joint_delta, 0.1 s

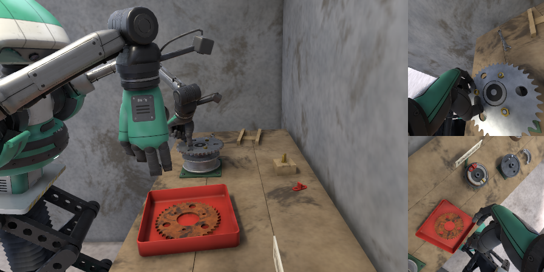R joints 114 74 -79 104 -77 111 -56, 449 -311 1059, 0 65 -76, -1 -76 -65, 39, tips 16 19 124, 24 74 125, 6 73 125, -10 40 66, -22 39 60. L joints 123 14 -121 85 107 -106 167, 496 116 912, 0 1 -100, 28 -96 -1, 10, tips 17 -29 106, 18 -64 108, 6 -44 74, -10 -41 66, -21 -39 59. Torso joints 201. Base. Camera 496 -802 1249, 6 95 -32, 99 -9 -7

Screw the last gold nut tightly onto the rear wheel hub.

R497501498501499497499499t500500500i500500500m500500500r500500499l501500500 L507480469458567507555494t500495500i500505500m500500500r500500500l500500501 T502 B500500500
